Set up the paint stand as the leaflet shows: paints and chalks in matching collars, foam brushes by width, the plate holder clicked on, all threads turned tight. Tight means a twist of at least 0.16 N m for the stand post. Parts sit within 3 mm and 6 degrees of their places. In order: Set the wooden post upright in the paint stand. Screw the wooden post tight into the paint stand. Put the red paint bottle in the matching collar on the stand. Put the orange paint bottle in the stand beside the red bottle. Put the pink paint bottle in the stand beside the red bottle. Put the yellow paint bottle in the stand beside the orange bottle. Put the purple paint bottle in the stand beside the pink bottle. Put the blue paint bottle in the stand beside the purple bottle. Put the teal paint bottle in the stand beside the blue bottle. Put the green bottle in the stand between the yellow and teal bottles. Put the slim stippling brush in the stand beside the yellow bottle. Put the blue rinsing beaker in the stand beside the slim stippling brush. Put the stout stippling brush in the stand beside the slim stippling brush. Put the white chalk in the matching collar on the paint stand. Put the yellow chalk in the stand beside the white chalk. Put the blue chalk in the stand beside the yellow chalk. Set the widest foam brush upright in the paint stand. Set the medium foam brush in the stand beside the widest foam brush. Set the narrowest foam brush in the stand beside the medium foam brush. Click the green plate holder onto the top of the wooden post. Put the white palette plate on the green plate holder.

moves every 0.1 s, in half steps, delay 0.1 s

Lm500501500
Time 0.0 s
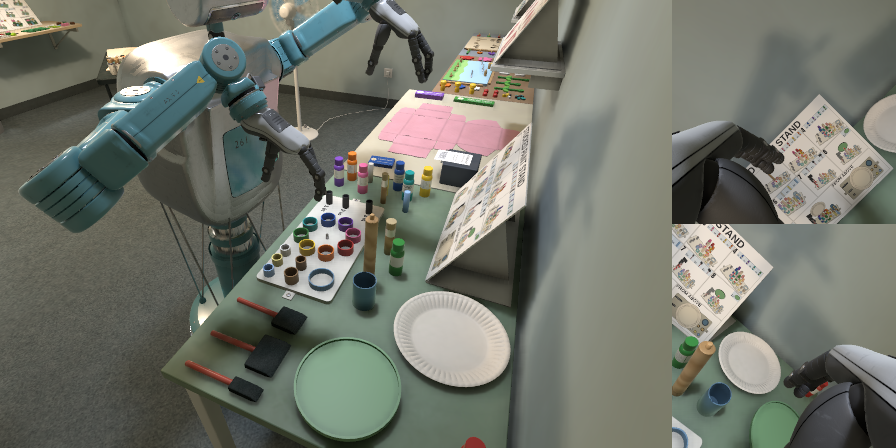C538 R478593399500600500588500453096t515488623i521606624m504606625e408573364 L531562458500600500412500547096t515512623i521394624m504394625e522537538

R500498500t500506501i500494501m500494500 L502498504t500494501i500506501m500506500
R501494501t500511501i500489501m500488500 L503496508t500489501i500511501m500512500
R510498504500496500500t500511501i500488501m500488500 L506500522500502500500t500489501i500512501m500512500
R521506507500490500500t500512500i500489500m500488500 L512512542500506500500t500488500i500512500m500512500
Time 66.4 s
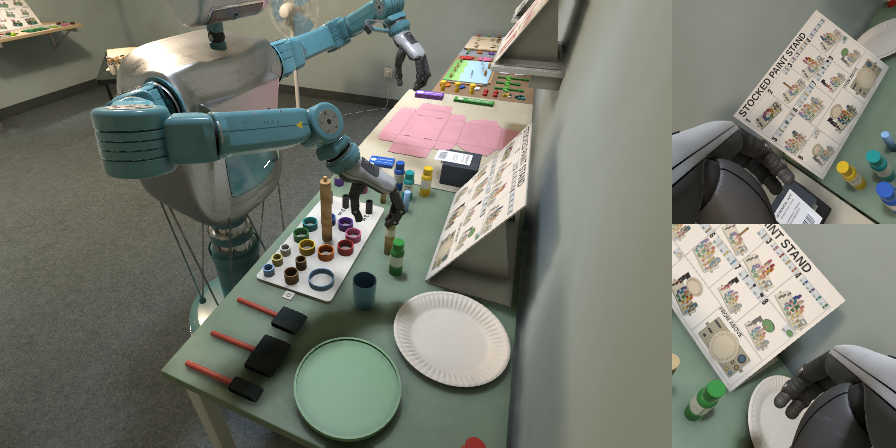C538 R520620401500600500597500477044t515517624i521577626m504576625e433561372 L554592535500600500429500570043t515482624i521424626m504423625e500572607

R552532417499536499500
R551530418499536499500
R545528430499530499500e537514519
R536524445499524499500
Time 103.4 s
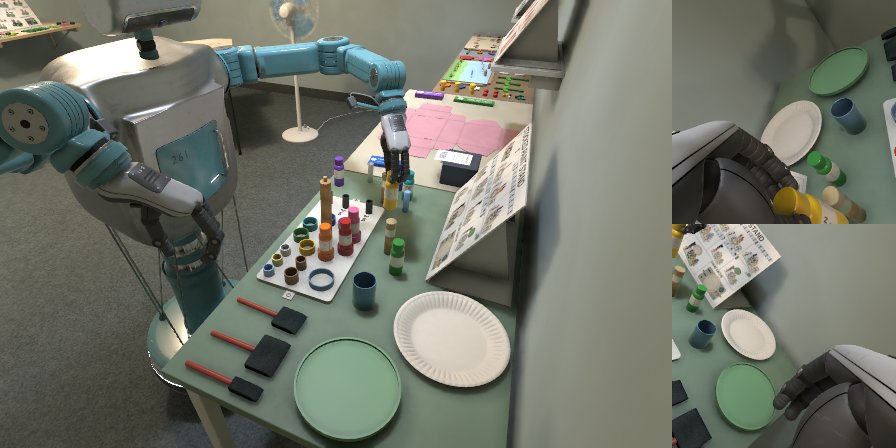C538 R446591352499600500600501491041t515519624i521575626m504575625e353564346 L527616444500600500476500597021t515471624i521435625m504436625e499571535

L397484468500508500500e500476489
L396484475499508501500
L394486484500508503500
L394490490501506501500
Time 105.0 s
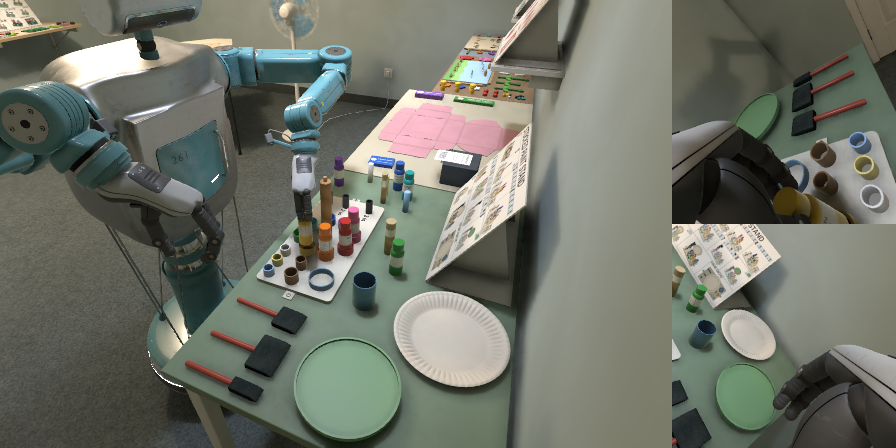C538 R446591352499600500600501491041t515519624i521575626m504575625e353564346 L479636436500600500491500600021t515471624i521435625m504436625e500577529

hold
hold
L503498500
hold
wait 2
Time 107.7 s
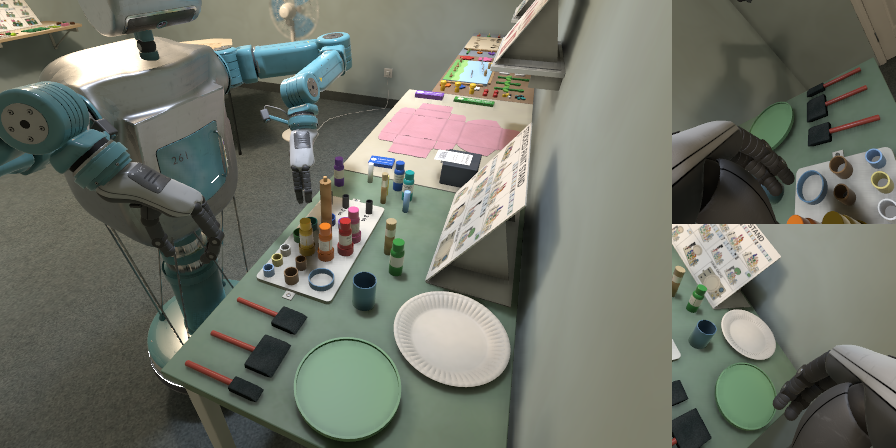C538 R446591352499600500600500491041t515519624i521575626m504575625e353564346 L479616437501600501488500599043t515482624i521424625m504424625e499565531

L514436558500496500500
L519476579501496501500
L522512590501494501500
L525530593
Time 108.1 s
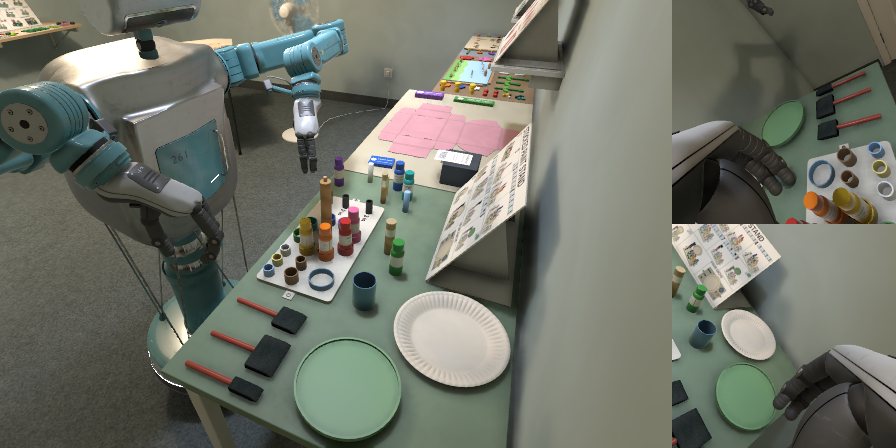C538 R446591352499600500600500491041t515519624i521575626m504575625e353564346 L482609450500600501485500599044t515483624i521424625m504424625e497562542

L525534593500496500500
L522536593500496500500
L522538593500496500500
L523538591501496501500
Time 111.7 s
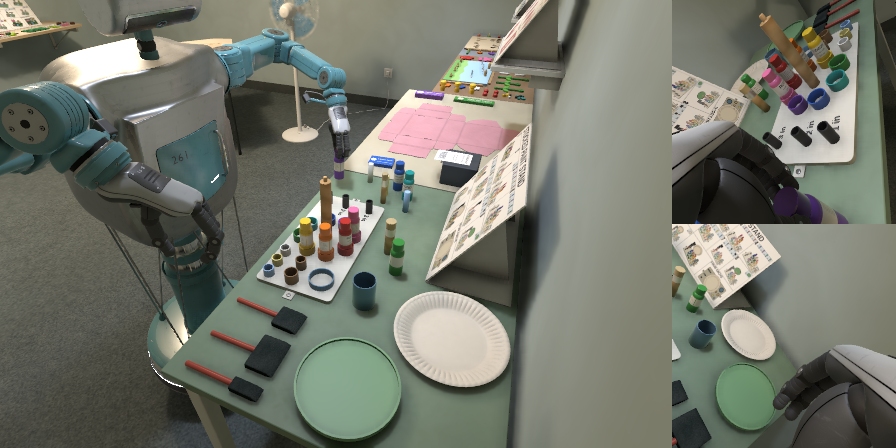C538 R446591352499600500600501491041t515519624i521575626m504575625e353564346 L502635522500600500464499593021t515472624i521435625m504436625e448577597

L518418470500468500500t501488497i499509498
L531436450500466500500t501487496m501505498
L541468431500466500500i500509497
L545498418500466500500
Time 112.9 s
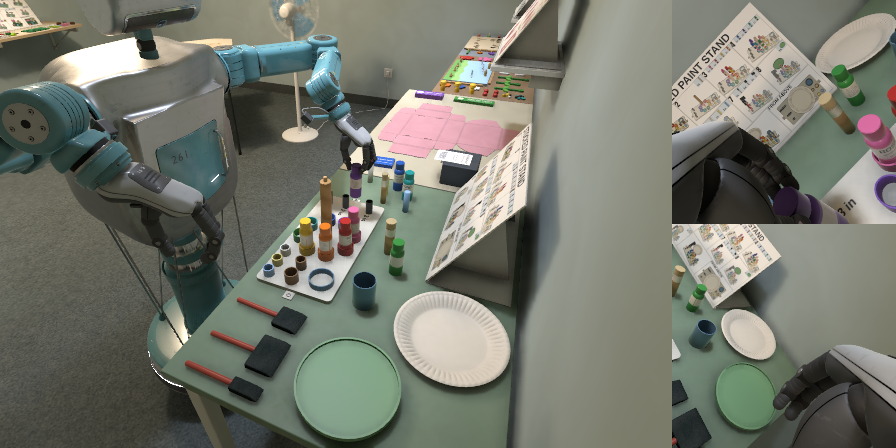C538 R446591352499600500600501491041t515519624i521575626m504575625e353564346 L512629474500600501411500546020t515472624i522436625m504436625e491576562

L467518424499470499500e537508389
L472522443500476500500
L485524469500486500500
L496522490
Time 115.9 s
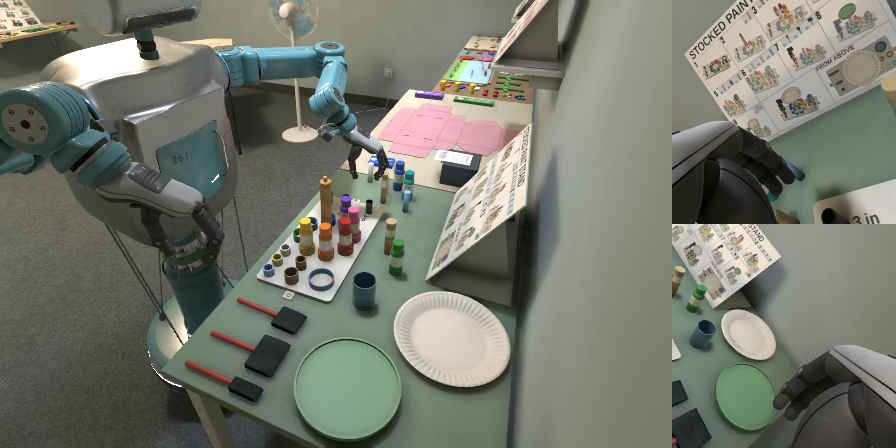C538 R446591352500600500600500491041t515519624i521575626m504575625e353564346 L524635482499600500400499496044t515482624i522424625m504424625e494578554

L570504586500468500500e480496544
L570506586500470500500e481498537
L570504586501470499500
L567504583501470499500
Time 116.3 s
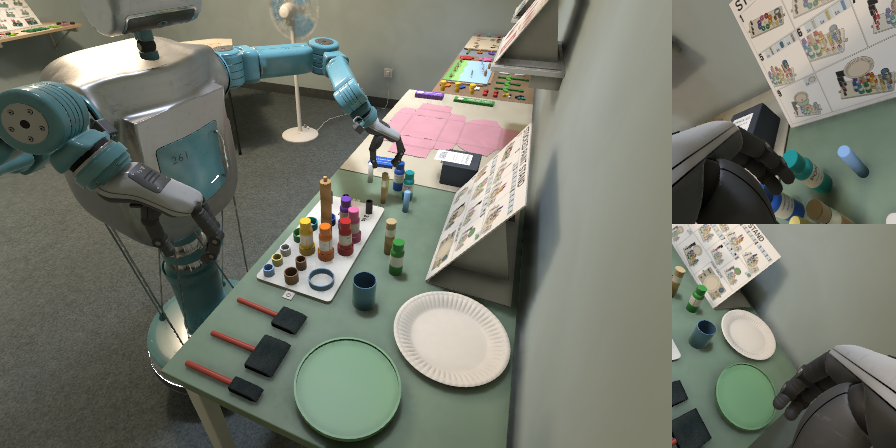C538 R446591352500600500600500491041t515519624i521575626m504575625e353564346 L537636498499600499403499476044t515483625i522424625m504424625e491578561

L560504574501474499500
L547506558500478497500
L531510538500486497500
L516514518501492499500
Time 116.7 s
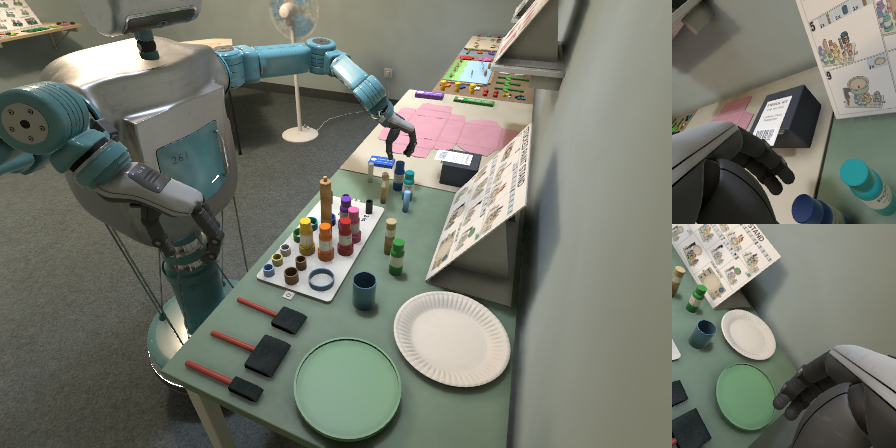C538 R446591352500600500600500491041t515519624i521575626m504575625e353564346 L548637512500600500409500459044t515483625i522424625m504424625e489579565

L506510506
L501504501500498500500
hold
hold
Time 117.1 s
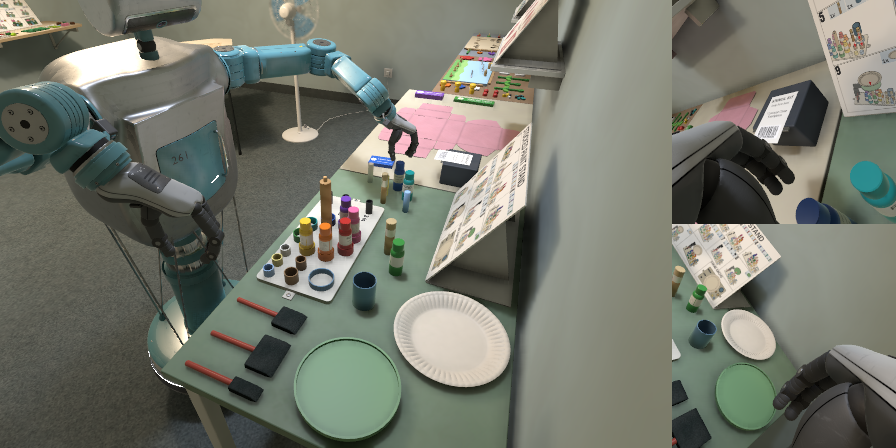C538 R446591352499600500600501491041t515519624i521575626m504575625e353564346 L550639514500600500410500457044t515483625i522424625m504424625e489579565

L498512496500502500500t500496500i500503500m500503500
L498524493t500494500i500505500m500505500
L498530496t500494500m500505500
L500532500t500495500i500505500m500505500
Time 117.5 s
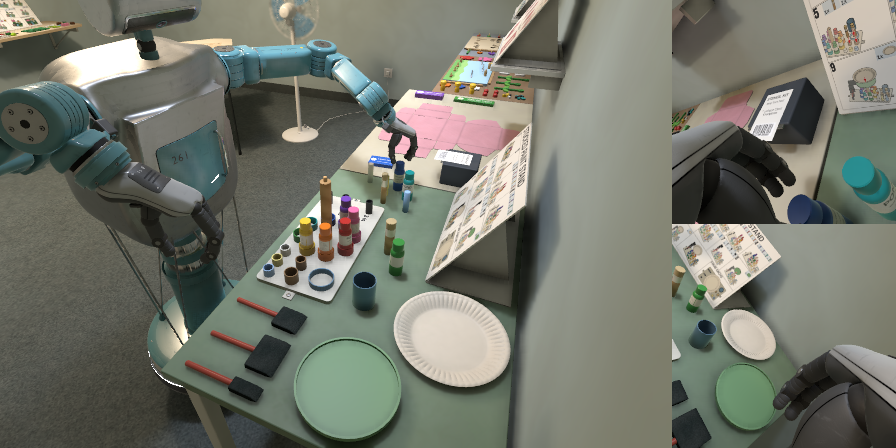C538 R446591352499600500600501491041t515519624i521575626m504575625e353564346 L550642513500600500409500457036t515478625i522428625m504427625e489580564

L501526501t500496500i500505500m500505500
L500516500t500496500i500505500m500505500e501496499
L500506500t500496500i500505500m500505500e501494499
Lt500495500i500505500m500505500
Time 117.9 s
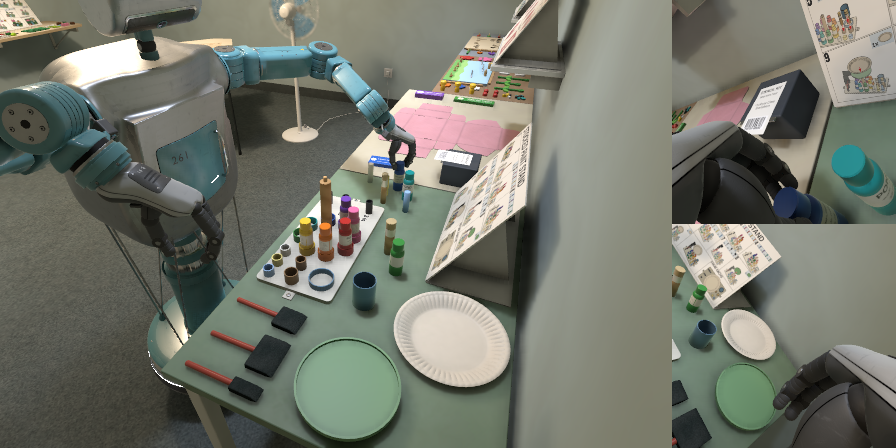C538 R446591352499600500600501491041t515519624i521575626m504575625e353564346 L550646513500600500410500457025t515473625i522433625m504433625e489581564

Lt500500499i499500500m500505500
Lt500496499i499502499m500501499
L499500499t500491498i499505499m500501499
L499494499t501486497i500508498m500502499
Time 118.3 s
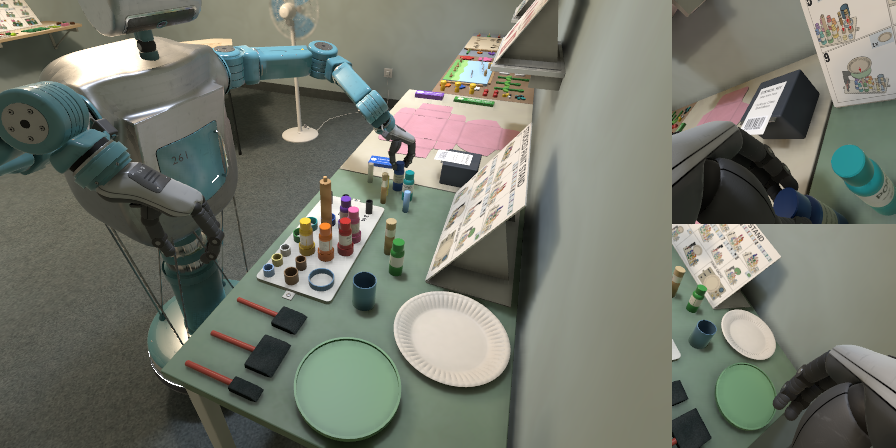C538 R446591352499600500600501491041t515519624i521575626m504575625e353564346 L550647513500600500410500457022t515472624i521435625m504435625e489581564

L500482500m500504499
L501464501t501486496i500509497m500505498
L500446500500498500500m500506498
L500424500500496500500
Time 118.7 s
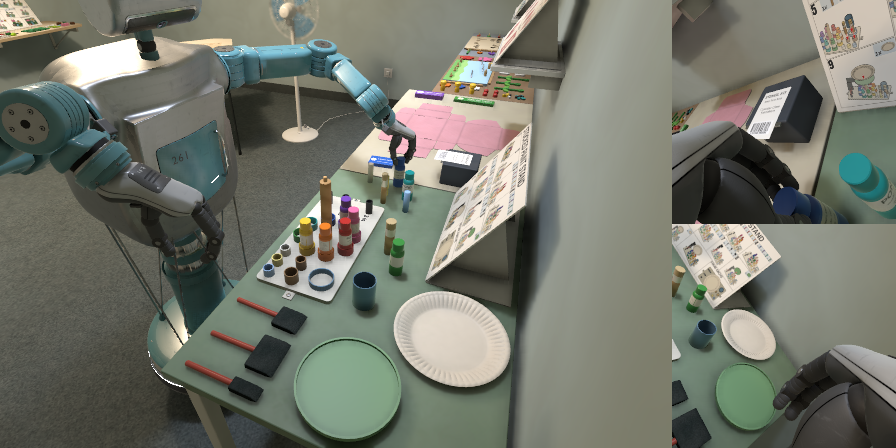C538 R446591352499600500600501491041t515519624i521575626m504575625e353564346 L550640513500600500410500457020t515471624i521436625m504436625e489579565

L499404499500496500500
L497396497500496500500
L494396494501496501500e501460496
L484400485501496501500
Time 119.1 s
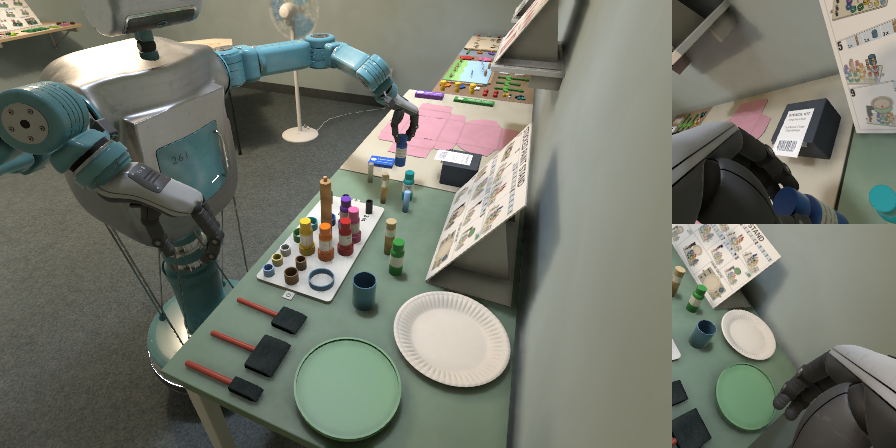C538 R446591352499600500600501491041t515519624i521575626m504575625e353564346 L549621513500600499411500454020t515471624i521436625m504436625e489575565

L471410475500494500500
L451452459
L435494443501496501500
L428524436501494501500
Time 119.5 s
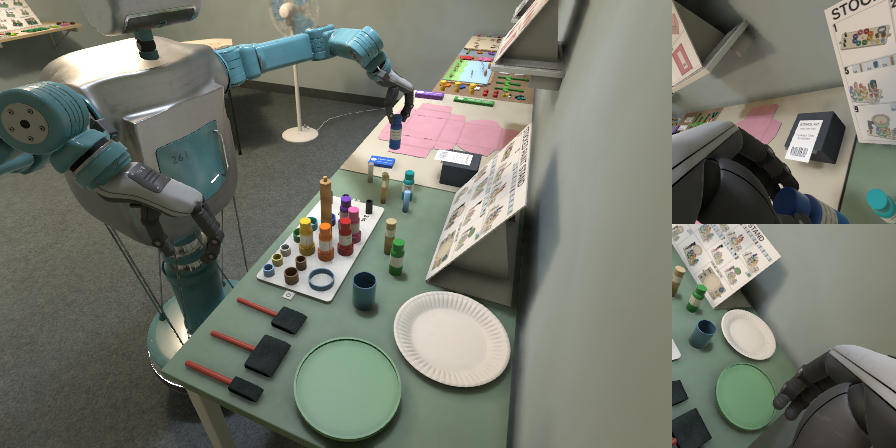C538 R446591352499600500600501491041t515519624i521575626m504575625e353564346 L541607506500600499412500452020t515471624i521436625m504436625e490568562

L426536435e519496460
L425540437500496500500e517480456
L425538437500496500500e517466444
L426540435500496503500e517464436
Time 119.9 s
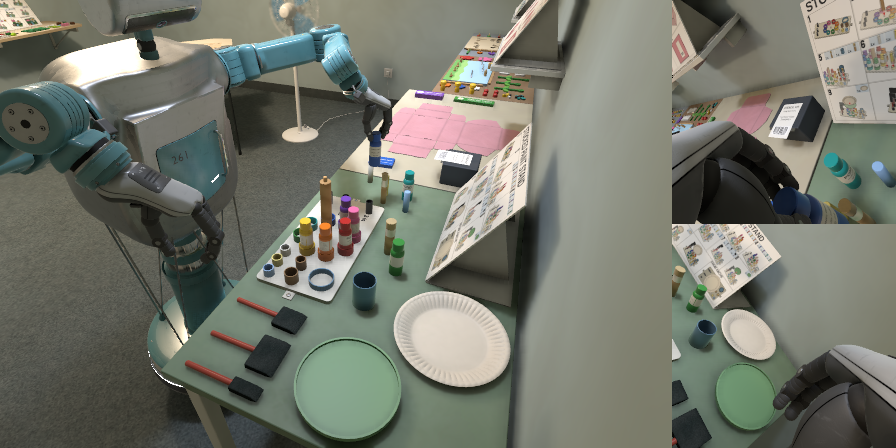C538 R446591352499600500600501491041t515519624i521575626m504575625e353564346 L523615490501600500414501448020t515471624i521436625m504436625e495565550

L428538436500494503500e514456425
L427538438e509454415
L427538438500496500500e507466409
L427538438499494501500e501474401
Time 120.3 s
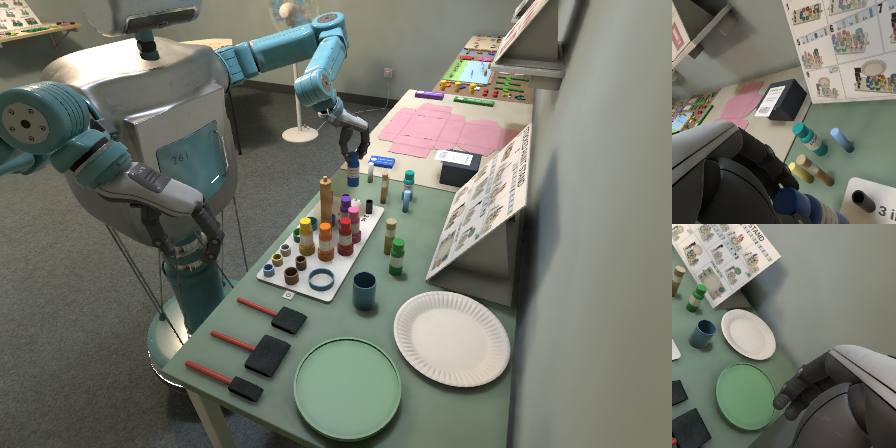C538 R446591352499600500600501491041t515519624i521575626m504575625e353564346 L509623479500600500416501446020t515471624i521436625m504436625e497558537

L429538438499494501500e498488401
L439536448
L454536461500498500500
L474530478
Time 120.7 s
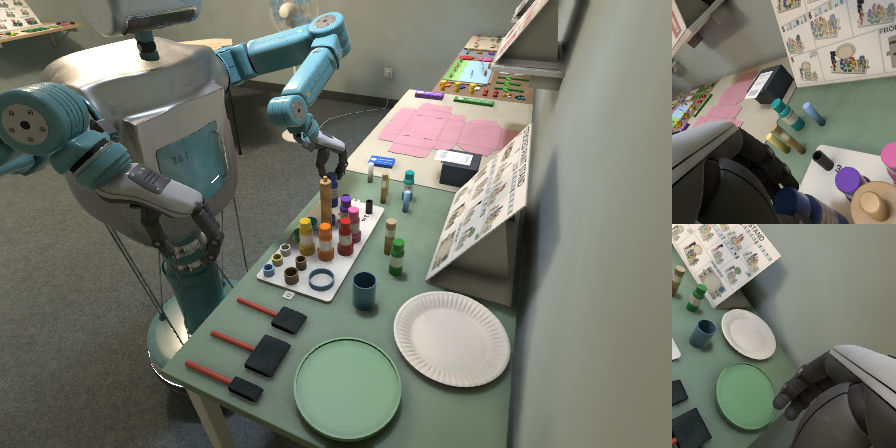C538 R446591352499600500600501491041t515519624i521575626m504575625e353564346 L494632466501600500418501443020t515471624i521436625m504436625e497557514

L491526492
L500516500
L501504501499500501500
L500500500
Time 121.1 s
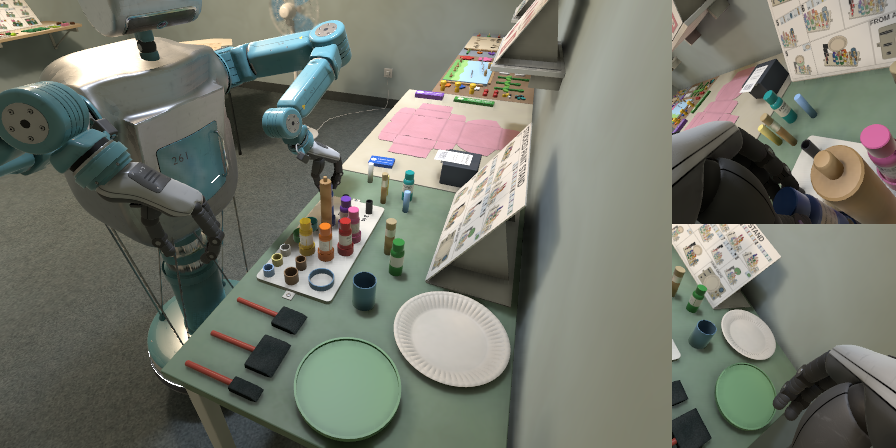C538 R446591352499600500600501491041t515519624i521575626m504575625e353564346 L493636465500600500418500443020t515471624i521436625m504436625e497560512

hold
Lt500487497
hold
L500502500
L500506500503500500500
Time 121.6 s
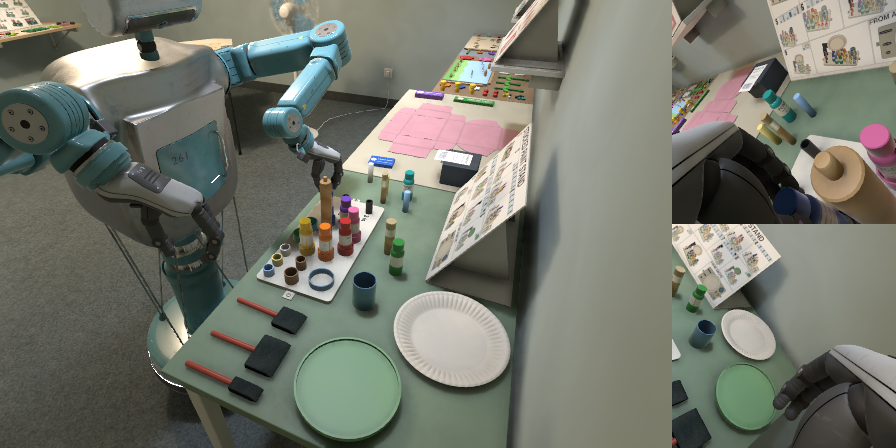C538 R446591352499600500600501491041t515519624i521575626m504575625e353564346 L493636465500600500418500443020t515471625i521436625m504436625e497560512

L501518499
L500534500
L500536500
L500526500
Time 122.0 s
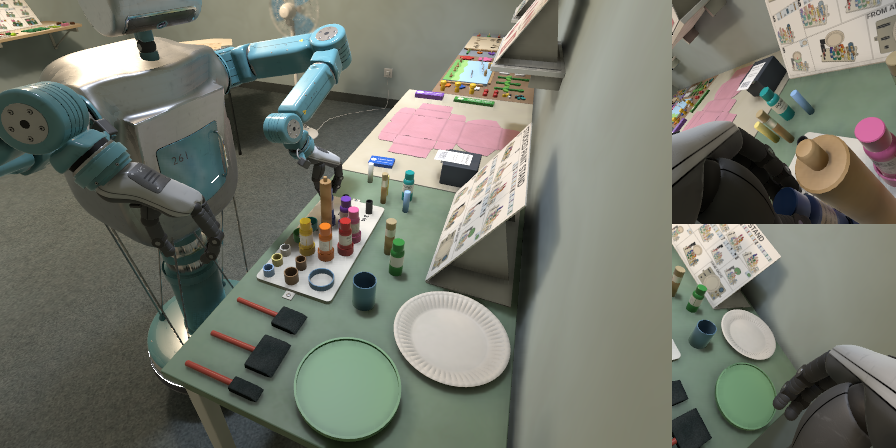C538 R446591352499600500600501491041t515519624i521575626m504575625e353564346 L493641465500600501418501443020t515471625i521436625m504436625e497564510

L500514500
L500506500
hold
hold
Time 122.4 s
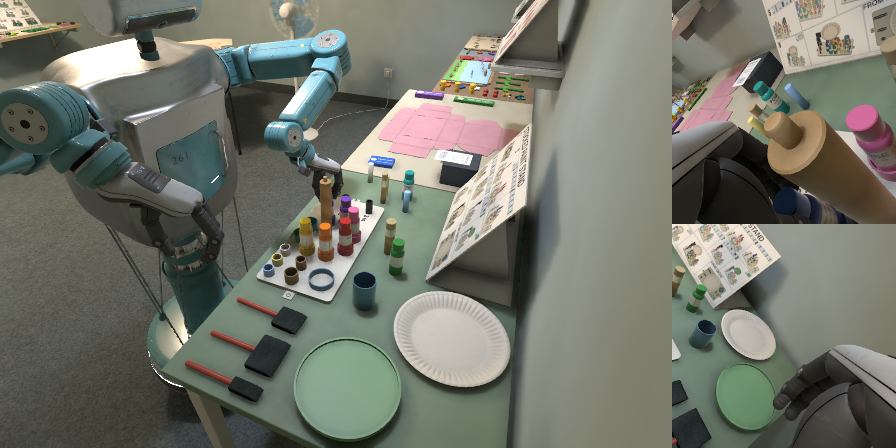C538 R446591352499600500600500491041t515519624i521575626m504575625e353564346 L493643465500600501418501443020t515471625i521436625m504436625e498565509

hold
hold
hold
L499502501
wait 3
L500500500t500493498i500504499m500503499
L500498500t500501500i500501500m500501500
L500492500i500499500m500499500
L500482500t500501500i500498500m500498500
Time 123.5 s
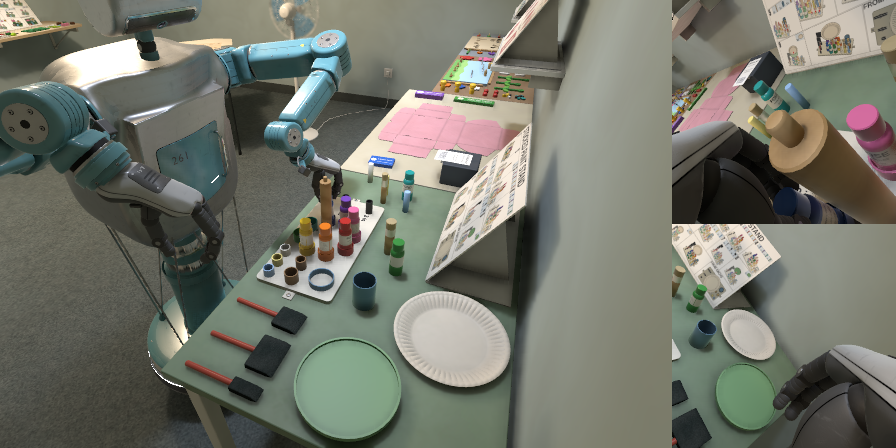C538 R446591352499600500600501491041t515519624i521575626m504575625e353564346 L493643465500600501418500443023t515473625i522435625m504436626e498565510

L504464501500504500500t500501500i500497500m500497500e496470510
L516454507500510500500t500502500i500497500m500497500
L547464526500522500500t500508500i500492500m500492500
L579482542500532500500t500509500i500491500m500491500
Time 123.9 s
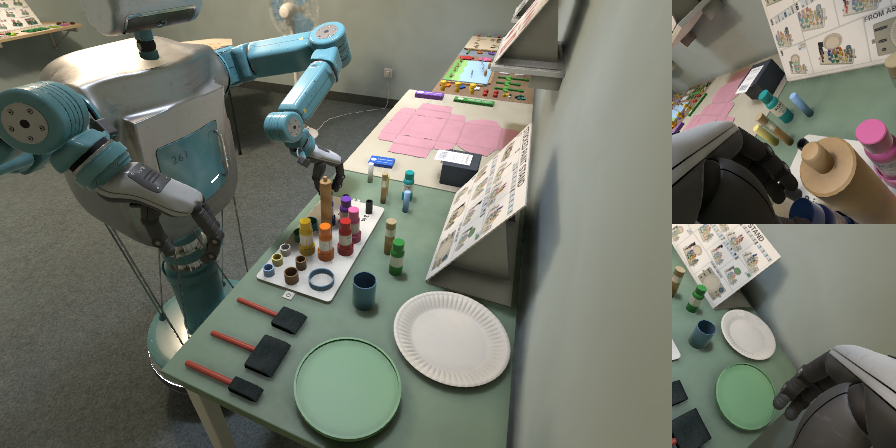C538 R446591352500600500600500491041t515519624i521575626m504575625e353564346 L494637466500600501416501446027t515474625i522433625m504433626e497560512

L594496552500536500500
L596502553500538500500e494496608
L596504553500538500500e487498604
L596502553499538499500e482518605
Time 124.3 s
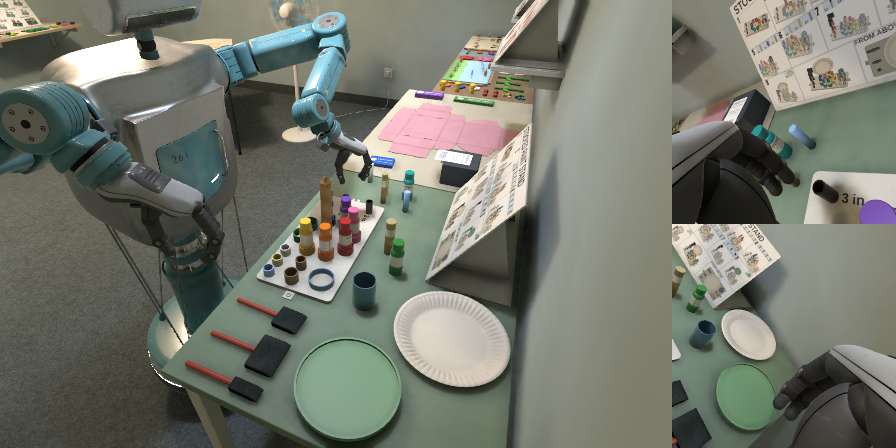C538 R446591352500600500600500491041t515519624i521575626m504575625e353563346 L515635477500600501404500472044t515483625i522424625m504424626e497558539

L597504554499538499500e480532599
L599506556500538500500
L599504553500538500500
L596502550499538499500e480528553
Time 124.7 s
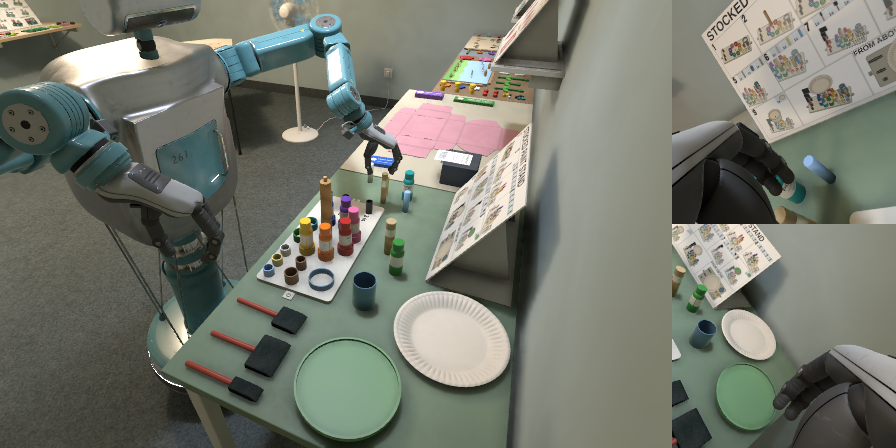C538 R446591352499600500600501491041t515519624i521575626m504575625e353564346 L536636488499600501400499500044t515483625i522424625m504424626e492563556

L583504546499534499500e485528539
L569506538499526499500
L544510523499518499500
L521512512499510499500
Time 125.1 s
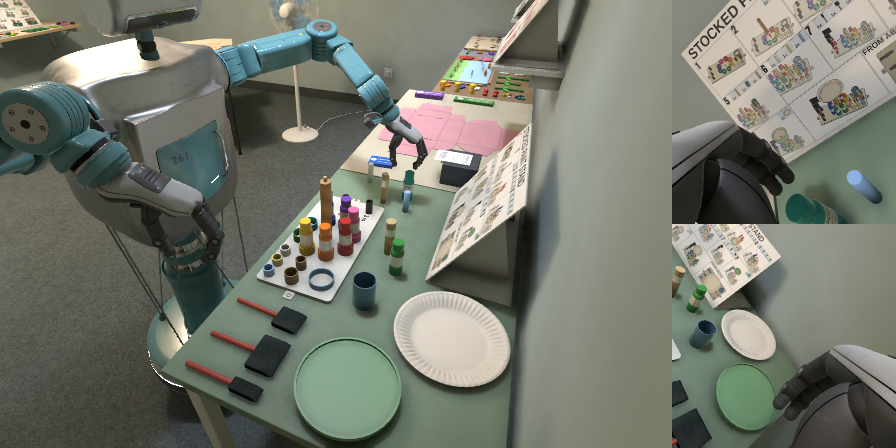C538 R446591352500600500600500491041t515519624i521575626m504575625e353564346 L551637497500600501402499521044t515483625i522424625m504424626e490567561

L507510504
hold
L501502499
L500500500
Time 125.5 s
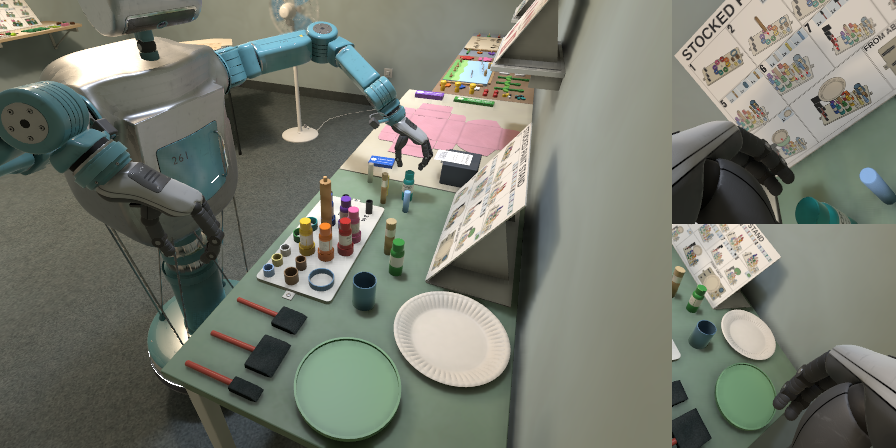C538 R446591352500600500600500491041t515519624i521575626m504575625e353564346 L554638498500600500403500525044t515483625i522424625m504424626e490568562

L500502500t500495500i499503500m500504500
L499512499t500493500i499505500m500506500
L498524496t500493500i500505500
L500532497500502500500t500494500i500505500m500506500
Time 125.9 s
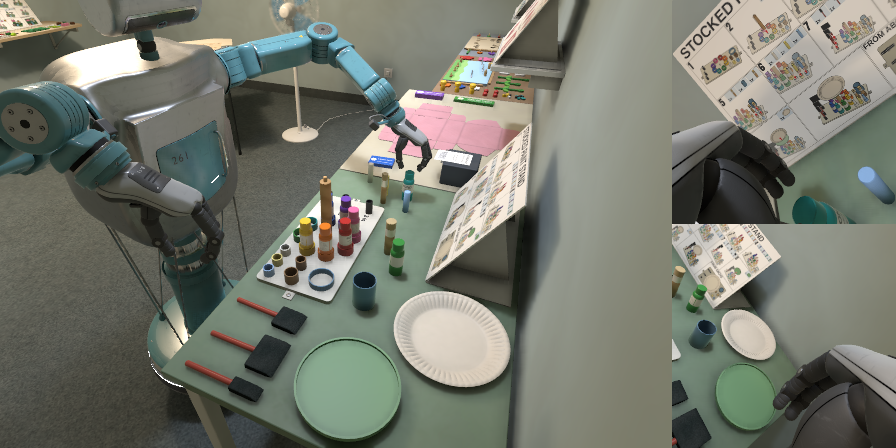C538 R446591352499600500600500491041t515519624i521575626m504575625e353564346 L554640498500600500403500525035t515478625i521427625m504428626e490569562

L500532500t500495500i500505500m500506500
L499526501t500495500i500505500m500506500
L500516500t500495500i500505500m500506500
L500508500t500499499i500505500m500501499
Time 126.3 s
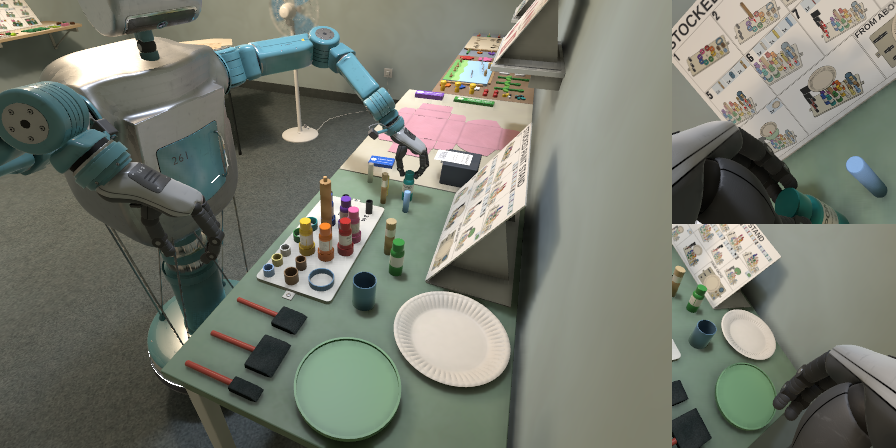C538 R446591352499600500600501491041t515519624i521575626m504575625e353564346 L554646498500600500403500526023t515472625i521433625m504435626e491571560

Lt500498499i500501500m501502499
Lt501492498i500502499m501503499
Lt501487497i500505498m500504499
Lt501487497i500506498m500505499
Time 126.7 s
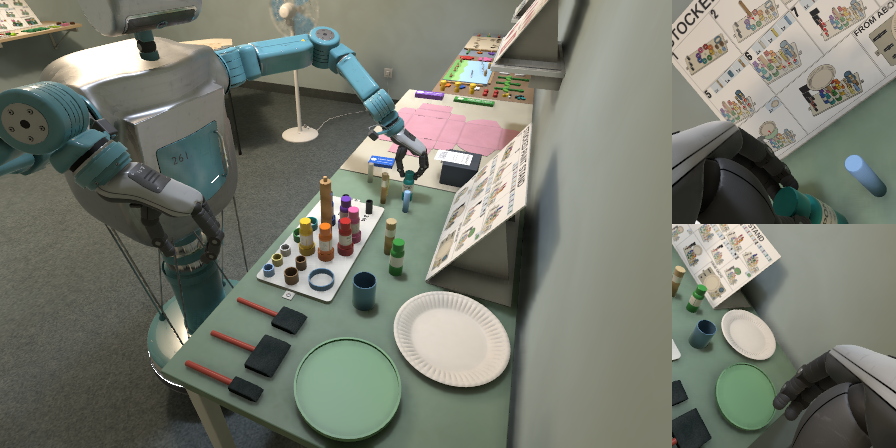C538 R446591352499600500600500491041t515519624i521575626m504575625e353564346 L554647498500600500403500526021t515471624i521435625m504435626e491572560

L500494500m500505498
L500484500i499506498
L501464499500508500500
L500444500500516500500e490476513
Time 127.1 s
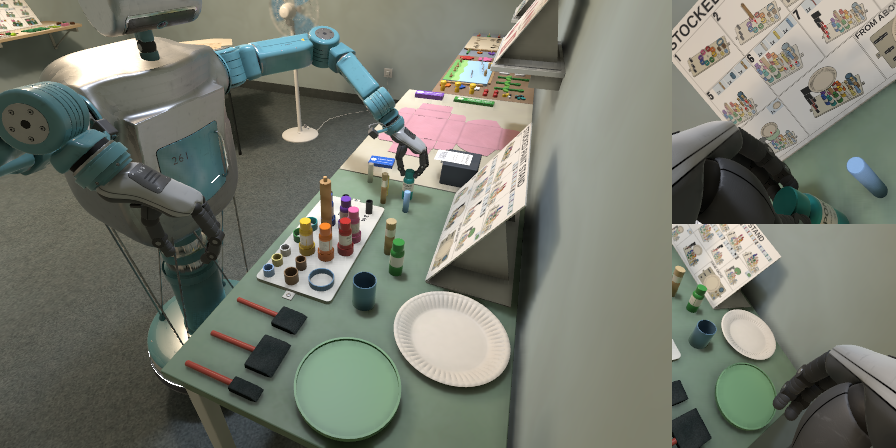C538 R446591352499600500600501491041t515519624i521575626m504575625e353564346 L554644498500600500404500527021t515471624i521435625m504436625e491571561

L497422497500526500500e486466517
L491408489500534500500
L477410472500538500500t501487496i500507498m500505498
L462424456499538501500
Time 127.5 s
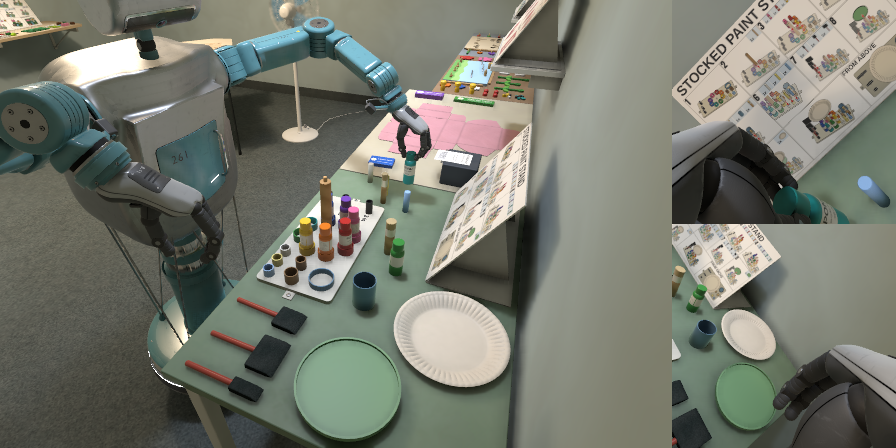C538 R446591352499600500600501491041t515519624i521575626m504575625e353564346 L552625495500600500413500549020t515471624i521435625m504436625e488564565

L448448439500538500500
L438470429500538500500
L429482427501536501500e507486481
L424486432500536503500e507484481
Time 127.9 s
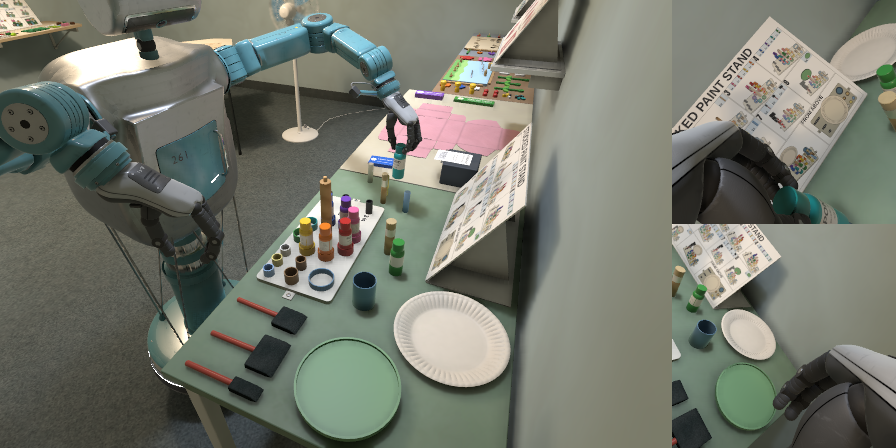C538 R446591352499600500600501491041t515519624i521575626m504575625e353564346 L541618483500600500428500569020t515470624i521435625m503436625e488562564

L418486438499536501500e504486487
L415486444499538501500e504488487
L413486450500538500500
L409486457500538500500
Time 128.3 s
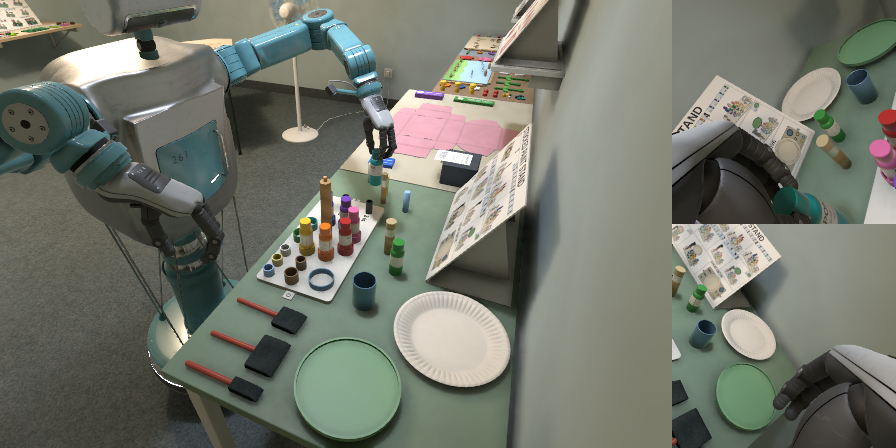C538 R446591352499600500600501491041t515519624i521575626m504575625e353564346 L520614469500600500452500588020t515470624i521435625m503436625e490559559

L403486465499536501500
L402488472499536501500
L401488480500538500500
L401490485501538501500e500488497
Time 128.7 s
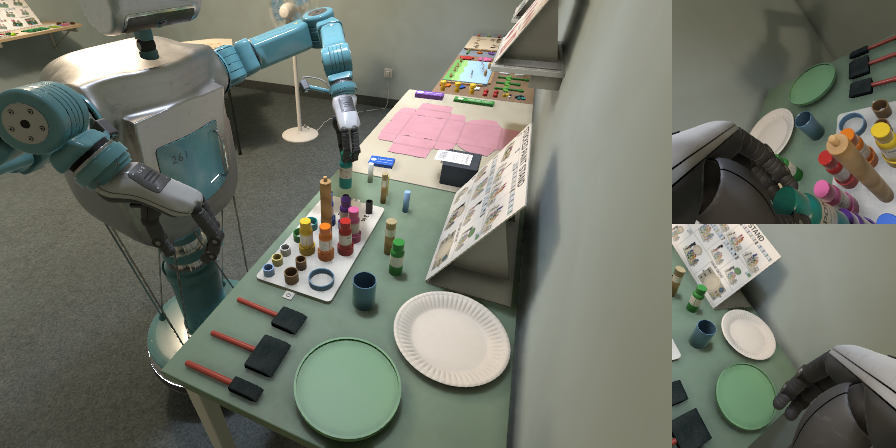C538 R446591352499600500600501491041t515519624i521575626m504575625e353564346 L499611462501600500478500598020t515470624i521435625m503436625e490557558

L405508489500538503500e503494491
L414534492500536503500e508508489
L438566496499536501500e514526486
L466586498500536500500e517538483
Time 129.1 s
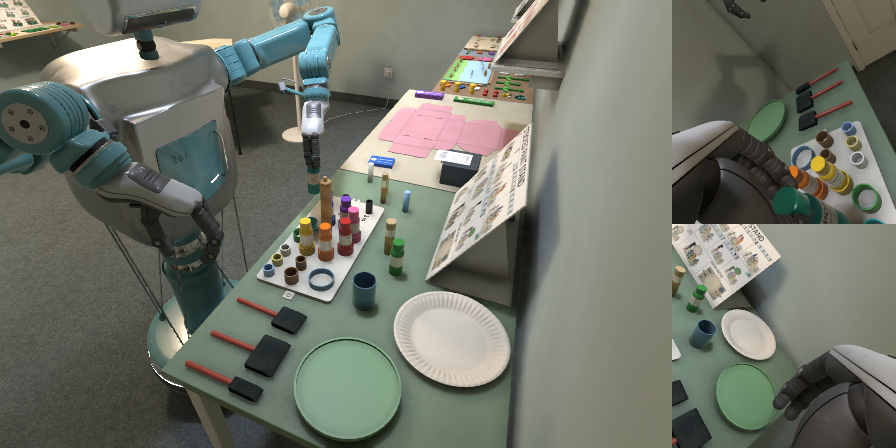C538 R446591352499600500600501491041t515519624i521575626m504575625e353564346 L482618461500600500506500600020t515470624i521435625m503436625e492559556

L486584500500532500500e515538484
L497570500499526501500
L500550500499516501500
L501534501500508500500
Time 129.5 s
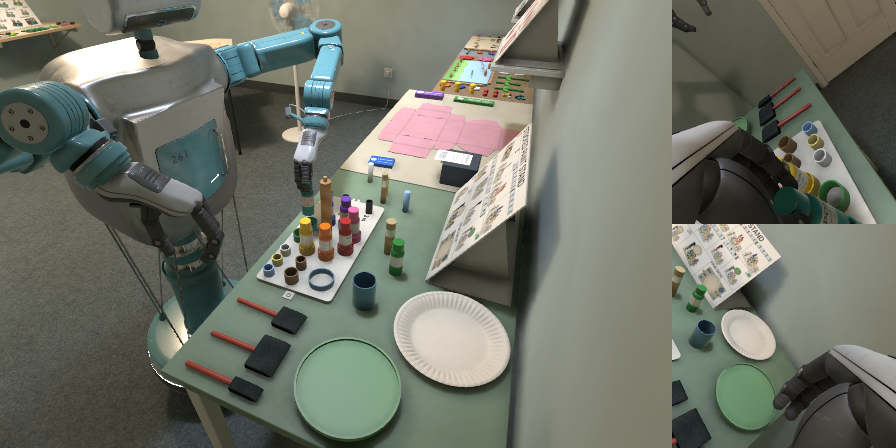C538 R446591352499600500600501491041t515519624i521575626m504575625e353563346 L480634461500600500525500597020t515470624i521435625m503436625e494566553

L501516501t500488497
hold
hold
hold
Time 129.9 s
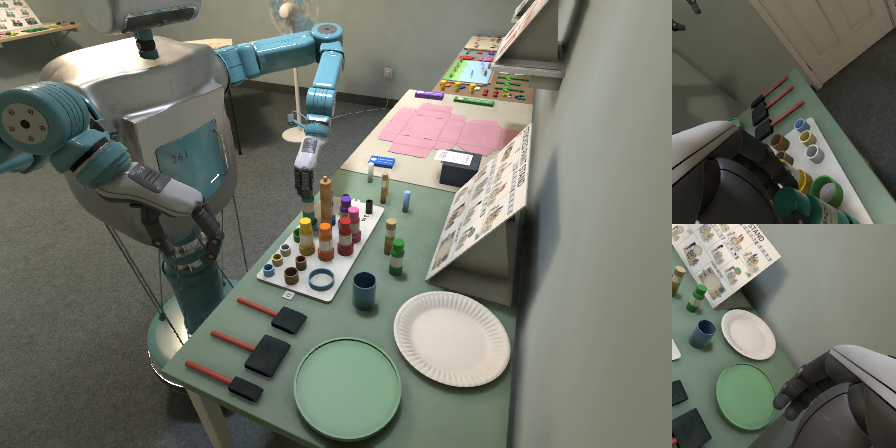C538 R446591352499600500600501491041t515519624i521575626m504575625e353564346 L480636461500600500526500597020t515471624i521435625m503436625e495567552

hold
L501504499501500499500
L501510499503500497500
L500526497
L500538500
L500534500
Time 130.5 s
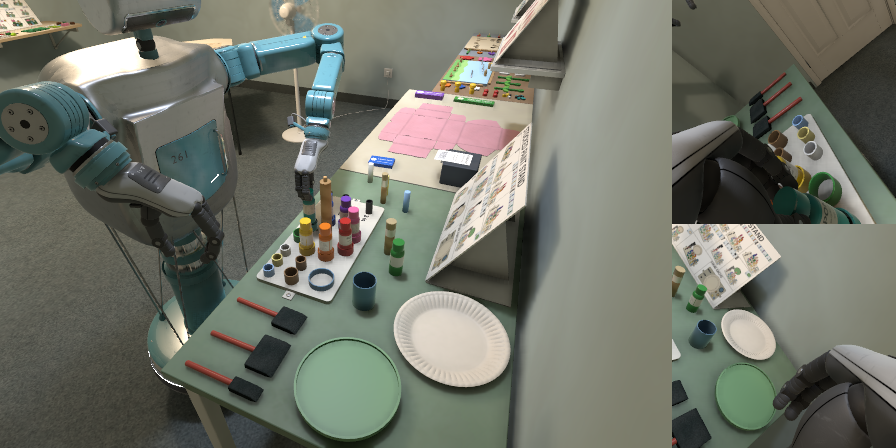C538 R446591352499600500600500491041t515519624i521575626m504575625e353564346 L480640461501600501526499597020t515471624i521435625m503436625e495569550

L500520500
L500508500
L500502500
hold
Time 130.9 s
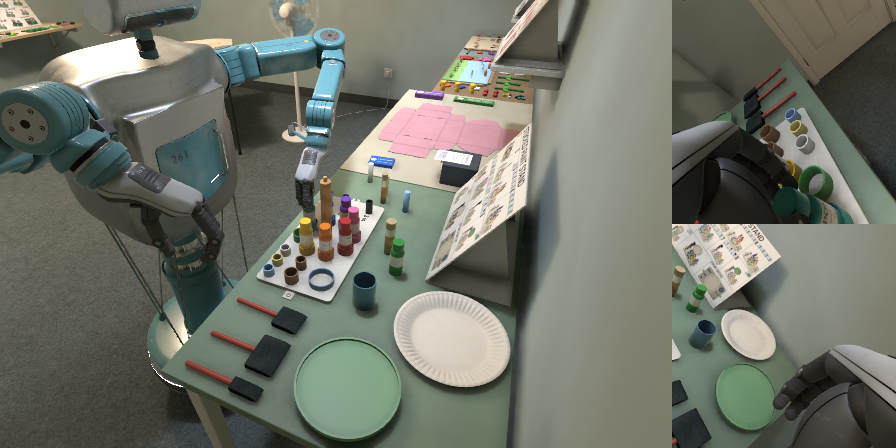C538 R446591352499600500600500491041t515519624i521575626m504575625e353563346 L480644461501600501526499597020t515471624i521435625m503436625e496571550

hold
Lt500494498i500504499m501503499
L500498500t500499500i500500501m500501500
L500492500t500501500i500499500m500499500
L500482500t500501500i500498500m500498500
L500464500500498500500t500502500i500498500m500497500e496476507
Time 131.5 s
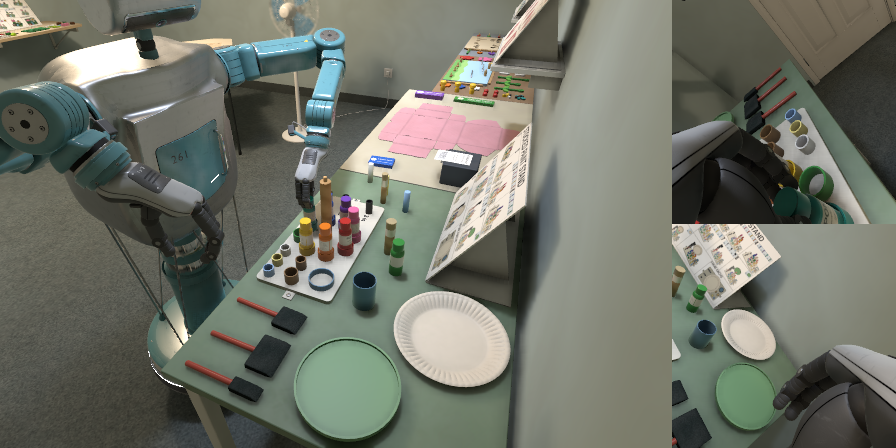C538 R446591352499600500600501491041t515519624i521575626m504575625e353564346 L480642461501600501526499597024t515473625i521434625m503435626e495570550

L500446500500496500500t500502500i500497500m500497500
L501422499500490500500t500508500i500491500m500491500
L501404499500486500500t500509500m500491500
Re500502500 L504396496500486500500i500495500e486452512
